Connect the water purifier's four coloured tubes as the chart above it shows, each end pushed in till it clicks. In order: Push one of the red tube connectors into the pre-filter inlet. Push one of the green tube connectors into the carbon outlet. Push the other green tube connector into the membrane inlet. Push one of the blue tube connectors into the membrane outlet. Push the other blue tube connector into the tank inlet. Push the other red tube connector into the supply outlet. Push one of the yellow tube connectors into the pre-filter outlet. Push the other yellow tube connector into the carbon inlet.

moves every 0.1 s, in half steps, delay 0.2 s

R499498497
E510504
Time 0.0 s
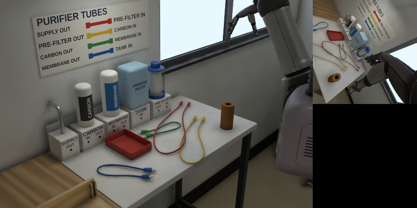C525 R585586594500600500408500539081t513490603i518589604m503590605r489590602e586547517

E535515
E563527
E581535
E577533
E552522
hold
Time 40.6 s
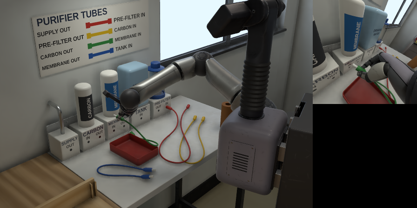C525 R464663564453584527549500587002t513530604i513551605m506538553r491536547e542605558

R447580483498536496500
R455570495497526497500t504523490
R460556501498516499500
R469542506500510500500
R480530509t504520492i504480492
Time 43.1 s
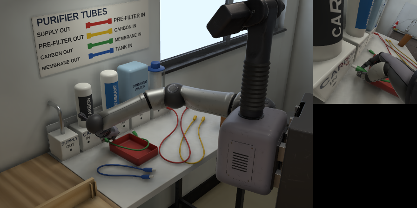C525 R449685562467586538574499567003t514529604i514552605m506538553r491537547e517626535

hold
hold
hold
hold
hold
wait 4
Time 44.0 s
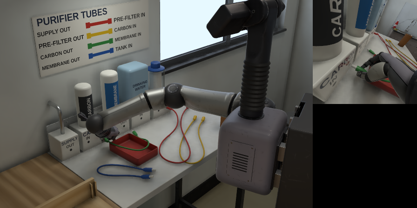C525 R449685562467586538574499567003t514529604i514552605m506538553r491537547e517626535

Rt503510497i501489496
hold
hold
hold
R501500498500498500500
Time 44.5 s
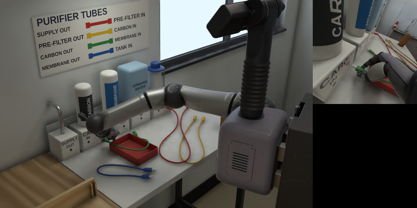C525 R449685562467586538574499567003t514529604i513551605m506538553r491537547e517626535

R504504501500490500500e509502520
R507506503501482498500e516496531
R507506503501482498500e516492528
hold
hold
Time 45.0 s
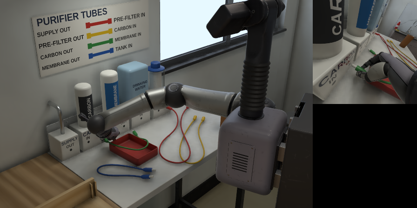C525 R449685562466586537571498570003t516529605i513551605m506538553r491537547e518626538

Rt499511497
R501500498
hold
hold
hold
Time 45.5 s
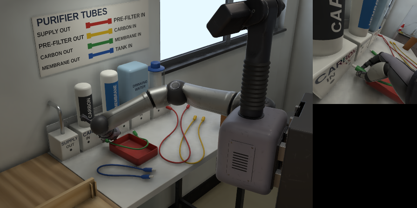C525 R450686562464586536568498574003t516529605i513551605m506538553r491537547e519625540

hold
R501500498
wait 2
R498494499
R494492498
R492490501
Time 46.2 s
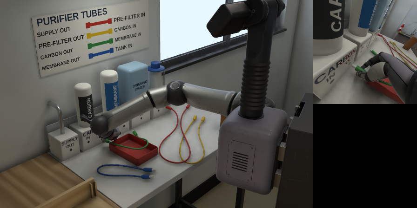C525 R450686563464586536568498574003t515529605i513551605m506538553r491537547e519625539

R490494502
R489496507
R491498508
hold
hold
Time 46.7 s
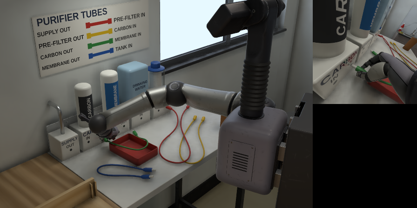C525 R448685563464586535568498574003t514529605i513551605m506538553r491537547e518626538

hold
hold
hold
hold
hold
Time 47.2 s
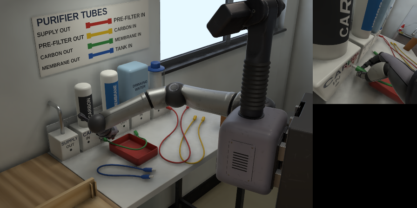C525 R447685564464586535568498574003t514529605i513551605m506538553r491537547e518626537

Rt501511496
hold
hold
hold
hold
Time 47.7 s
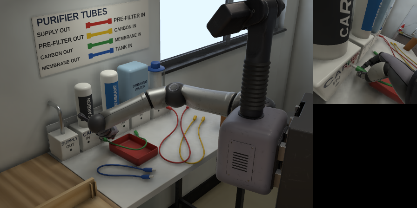C525 R447685564464586536568498574003t514529605i513551605m506538553r491537547e518626537

Rt501512496i502488496
Rt501510497i502489497
hold
Ri502489496
hold
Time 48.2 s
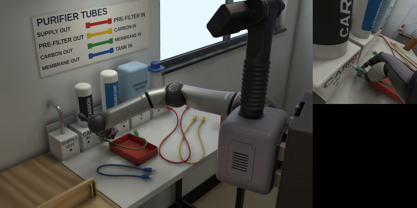C525 R447685564464586536568498574003t514529604i513552605m506538553r491537547e518626537

hold
R493498502
R485496506t501513495i502486495
R480496509t501514495
R477496512t502517493i503482493
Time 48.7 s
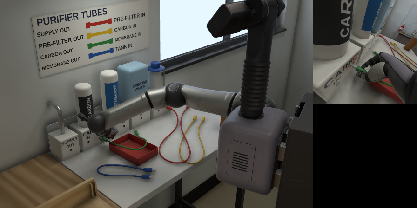C525 R447685564464586536568498573003t514529604i513551605m506538553r491537547e518626537

R476500514t503520492i504479491
R476500514t505522490i505475488
R477500512t507524489i506472486
R480500512t508526487i506469484
Rt507528485i507468483
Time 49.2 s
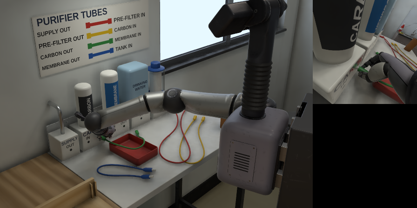C525 R444685566465587536568498573001t510532603i513553605m506538553r491537547e515629532

R485500509
R494500501
R503500497
R508500493
R512500492
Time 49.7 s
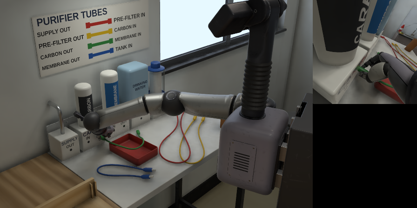C525 R443685567465587536568497573000t509532603i513553605m506538553r491537547e515631530

R511500493
Rt505526487i506472486
Rt504528486i506471485
Rt504529484i506469483
hold
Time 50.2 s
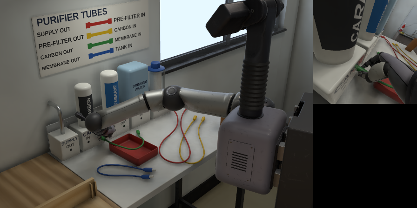C525 R444685567464586536568498574001t511532604i513552605m506538553r491537547e516628534

hold
R504500495t501516494i502483494
R501500498t499500500i499500500
Rt500498500i499501500
R503498497t500497500i500503500
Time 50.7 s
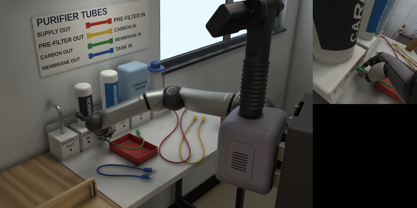C525 R444685567464586536568498574001t511531604i514552605m506538553r491537547e516628534

R508486493500498500500t500497500i500503500
R514468489498496499500t500490500i500508500m500500502r500499502
R526448487495486493500t501490500i500508499m500499506r500498505e529452550
R536438488492474488500i500504499m500498506r500498505
R541440497487458481500i500501500m500499506r500498506
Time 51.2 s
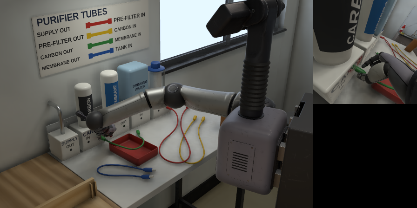C525 R445683566464586535567498574009t511526604i513557606m506538553r491537547e517626536

R542448506483446473500m500500504
R540460514482436468500m500500503r500499503
R537468517485430465500
R535476521489428463500m500500501e559472551
R532480521493428461500e553480543
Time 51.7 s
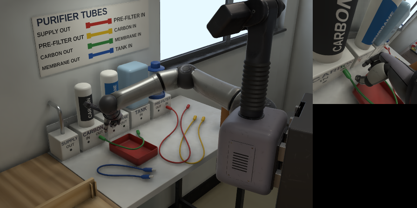C525 R453672566470594515538498593018t512518604i513562605m506536561r491534555e528614549

R530486520497428462500t501499501e548486536
R529488518500428462500e543486530
R530492517505426463500e541486526
R529494515509426464500e538488523
R530496514513426464500e539490521
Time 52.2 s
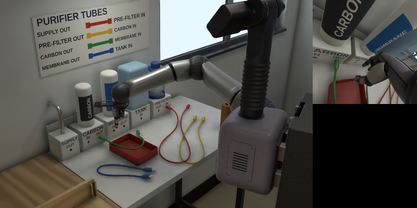C525 R461669570494600501486498599019t513517605i513561606m506536562r491533555e539609558

R530500514518426465500e538492520
R532502511521426468500e540492520
R534504509522426469500e540492520
R535506508525426472500e543492520
R535508508529428474500e546494519
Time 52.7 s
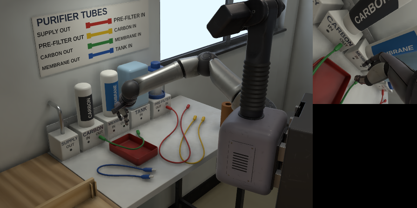C525 R467669573514598512442498581019t513517605i513561606m506536562r491533555e547607562

R535510508532428480500e550496520
R536514506535428482500e555500521
R536516506537428486500e559504522
R537522505537430489500e564510523
R535524505535434492500e562516522
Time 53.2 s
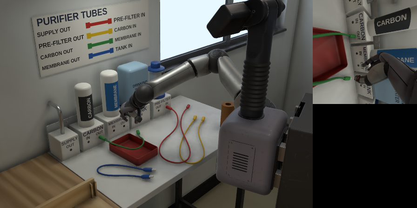C525 R474671576517590541409499541019t513517605i513561606m506536562r491533555e557605566

R533528506532440495500
R528532510527450499500
R524538512523458500500
R516542513517472501500
R507542513510482500500
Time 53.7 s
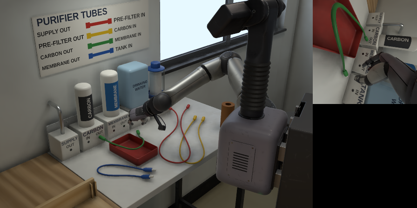C525 R481677579495575566400500493019t513517605i513561606m506536562r491533555e570609571

R501530508
hold
hold
hold
hold
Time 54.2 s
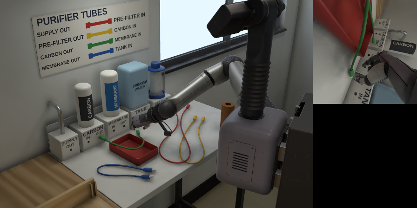C525 R482683581488571569402500482019t513517605i513561606m506536562r491533555e573613572

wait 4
R498498499
hold
hold
hold
R498506506497500500500
R497516516494500501500
R495526525493500499500
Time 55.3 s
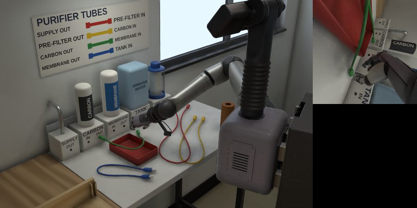C525 R482683582488571569402500482019t513517605i513561606m506536562r491533555e573613572

R496532527493500499500
R494532523
R495530519496500499500
R497524513
R499518507
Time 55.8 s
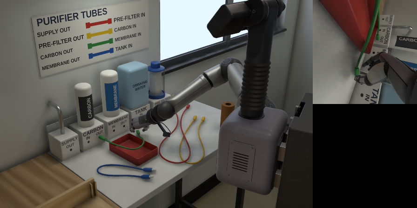C525 R481689587488574566402500483019t513517605i513561606m506536562r491533555e572615572

R500510503
hold
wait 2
Rt500506500i500495500
hold
Rt500506500i500494500
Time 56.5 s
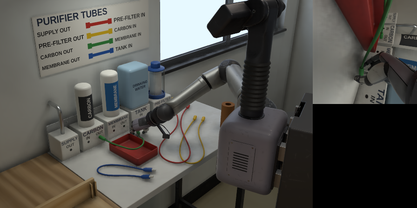C525 R481692588488575565402500482019t513517605i513561606m506536562r491533555e571617573

Rt500506500i500494500
Ri500494500
Rt499505500i500494500
Rt499506500i500494500
Rt500503500i501496500
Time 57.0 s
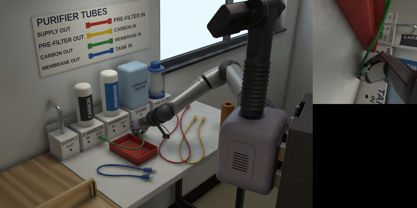C525 R481692588488575565402500482007t513525605i513553606m506536562r491533555e571617573

Rt501510496i502490496
Rt503519492i504481491m500500498r500500498
Rt503526488i504475487m500500497
Ri503476488r500500497
Rt504524489m500500497
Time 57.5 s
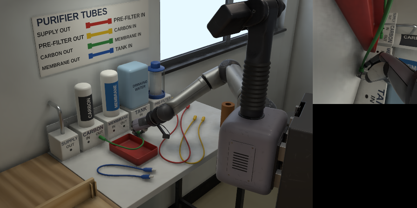C525 R481692588488575565402500482003t513528605i514550606m506536562r491533555e571617573

Rt506520492i501479491m500500497r500500498
Rt507513496i501487495r500500498
Rt507510497i501489496m500500497r500500498
Rr500500498
Rm500500498r500501498
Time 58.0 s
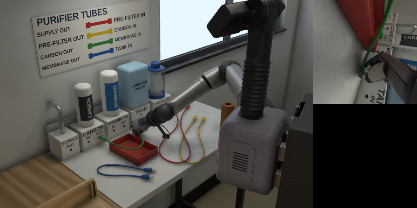C525 R481692588488575565402500482001t510530604i514550605m506537557r491533551e571617573

Rm500500498r500501498
Rt501508497i501491497
Rt500503499i500497499m500500501r500499500
Rt500499500i500501500r500499501
Rt500498500i500502500
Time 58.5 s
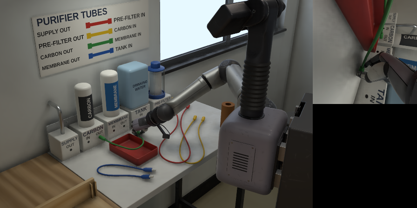C525 R481692588488575565402500482003t515528604i514550605m506537554r491534548e571617573

Rt500497500i500503500r500500501
R500496497t500496500i500504500
R500494497t499496500i499505500m500500502r500500503
Rr500500504
Rt499498500m500498504r500500504
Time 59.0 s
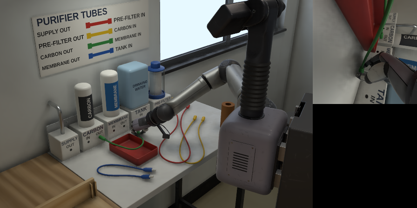C525 R481692588488575565402500482008t514525604i513554606m506537555r491534549e571617573

Rt499499500r500500503
Rm500499503r500500502
Rr500500502
hold
Rm499501501
hold
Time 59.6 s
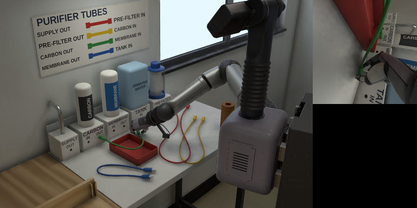C525 R481692588488575565402500482012t513522604i513558606m506535560r491533555e571617573

Rt500505500i501494500m500501502
Rm500501502
hold
Rt500505500i500494500
Ri500494500
Rt500501500i500498500
Rt501510497i502490496m500500499r500500499
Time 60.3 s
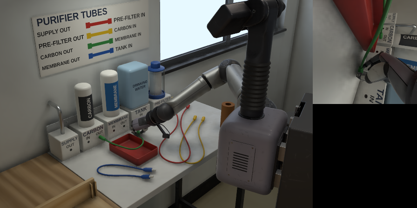C525 R481692588488575565402500482005t513526605i513552606m505536562r491533556e571617573

R500498500t502519492i504481491m500500497r500500497
Rt503525489i505476488
Ri502477488m500500497
R501502498500500500500t505524489i497477488m500500497r500500498
Rt508524490r500500498
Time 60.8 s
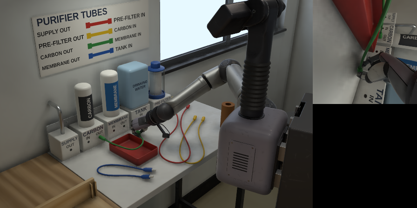C525 R480691588488575566402500482002t512528604i520549605m505537561r491533554e571617573

Ri504477489m500500497r500500498
Rt507525489r500500498
hold
Rm500500498r500501498
R500496497
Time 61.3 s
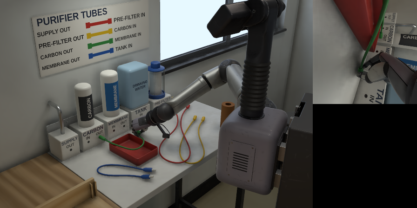C525 R481691588488575565402500482002t513528604i514549605m505537556r491533551e571617573

R498482496
R496466492500496500500t503525489m500501498r500501498
R488454480500484500500
R478450467497470500500
R465454451496456499500
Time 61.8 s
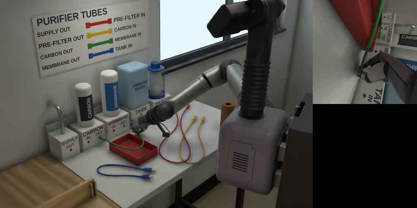C525 R480689588488575565402500482002t514528604i514549605m505537554r491535548e571616573

R456460443495450496500
R449474443495448496500
R449486448497452495500
R449500461495458496500
R455510473498466496500
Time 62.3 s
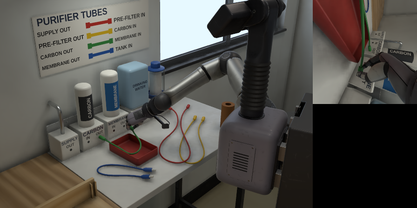C525 R473681579471577558411500455003t514528604i514549605m505538553r491535547e569608570

R462518490498476499500
R473520499498486499500
R485514503
hold
R498502499
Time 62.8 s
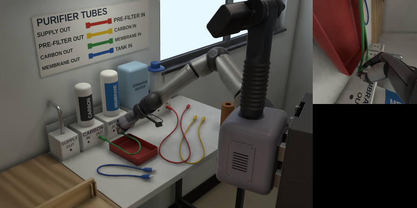C525 R463683574461578548423501436003t514528604i514549605m505538553r491535547e557603565

hold
hold
hold
hold
hold
R496494499
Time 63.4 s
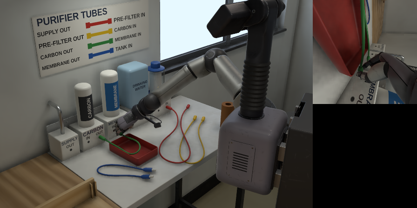C525 R462684575460579548424501435003t514528604i514549605m505538553r491535547e555604565

R489492501
R486492504
R485496506
R489498507
R489498507
hold
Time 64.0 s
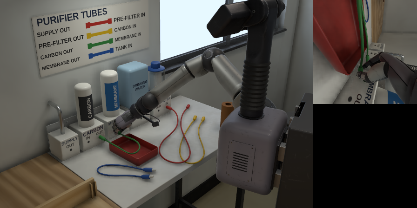C525 R460684576460579548424501435003t514528604i514549605m505538553r491535547e553603564

hold
R499498502t501525489r500501500
hold
hold
hold
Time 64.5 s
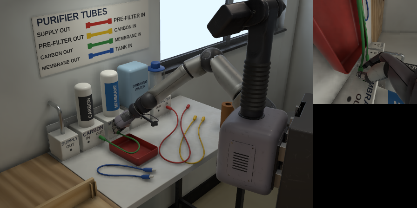C525 R459684576461579547424501435003t514528604i514549605m505538553r491536547e552603563

hold
R499500504
R501504506
R502506507
R501506508
R501504508
hold
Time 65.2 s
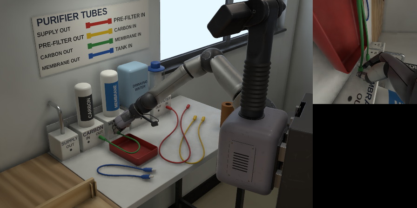C525 R460684577460579547424501435003t514528604i514549605m505538553r491536547e552604563

hold
hold
hold
hold
hold
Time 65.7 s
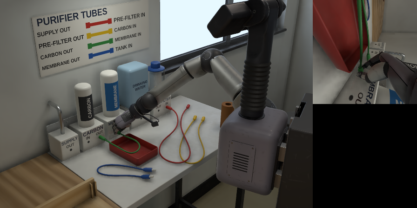C525 R460685577460579547424500435003t513528604i514549605m505538553r491536547e552604564

R501502506t504530485i505471484
R499504507t504531484i506470483
R500504510
R496502512
R492502517
R489500520
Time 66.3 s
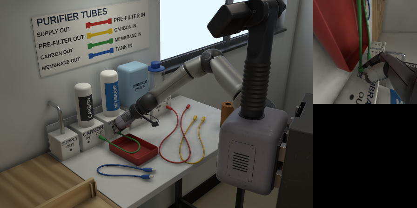C525 R460685578460579547424500435002t512529604i514549605m505538553r491536547e552604564

R487498523
R484498526
R483500527
R483502527
hold
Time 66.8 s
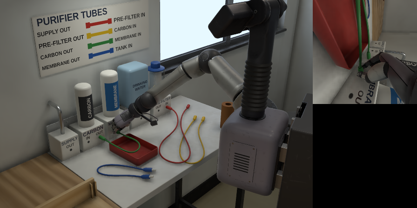C525 R458685579460579547424500435002t513529604i514549605m505538553r491536547e549604562

R491500521
R496502515
R499502507
R503502503
R505502497
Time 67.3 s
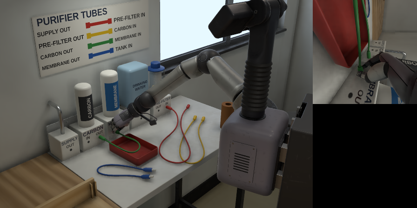C525 R458685580460579547424501434002t514529604i514549605m505538553r491536547e548604562

hold
hold
hold
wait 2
R501498498t503516494i503483493
Rt501500500i500499500
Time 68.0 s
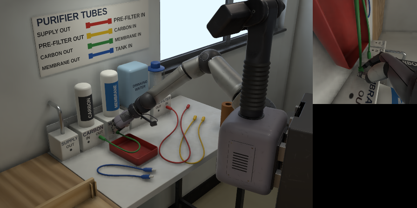C525 R458685579460579547424501435002t512529604i513550605m505538553r491536547e550604563

Rt500498500i500501500
R501494498t500497500i500502500
R508484491t500497500i500503500
R514468480500504500500t500493500i500507499m500500502r500499502
R523452462500516500500t501491500i500509499m500500503r500499504
R528442446500532500500i500507499m500499504r500499504e551470507
R529446433500550500500i500503500m500500505r500499505e547486512
